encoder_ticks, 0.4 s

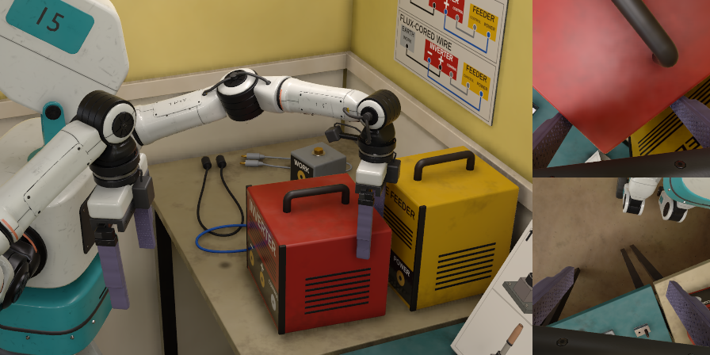R joints 158 58 -108 111 -40 108 -122, 290 -249 327, 4 10 -99, -2 99 10, 128. L joints 111 13 -108 42 -67 97 -159, 615 174 169, 0 0 -100, 11 99 0, 128. Torso joints 320. Base. Camera 677 -1290 1066, -16 87 -47, 98 18 0
3846,2712,820,3316,1589,3279,659,128,3309,2196,820,2527,1285,3149,235,128,320,0,0,2048

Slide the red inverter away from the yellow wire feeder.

3844,2713,819,3314,1587,3280,656,128,3315,2218,829,2567,1276,3141,255,128,320,1,0,2048
